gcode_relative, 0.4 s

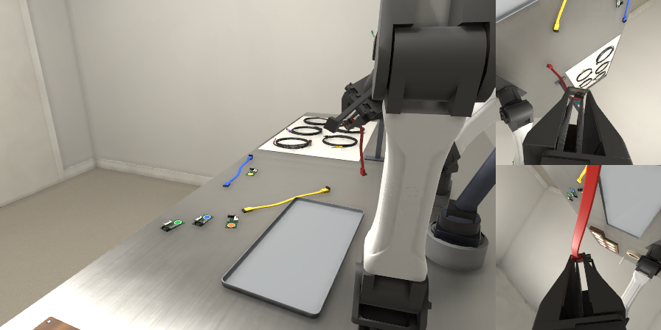R 236 -116 1009, 52 75 -42, -73 13 -67, 13. L 235 -57 1016, 42 -64 -64, 73 -17 66, 24. Camera 18 665 1193, 51 -78 -35, -84 -54 -2

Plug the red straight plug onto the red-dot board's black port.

T1 G91 G1 X0.0 Y0.0 Z0.0 A0.0 B0.0 C0.0 S28.0
T2 G91 G1 X0.1 Y0.7 Z-0.4 A0.2 B0.0 C0.1 S13.8
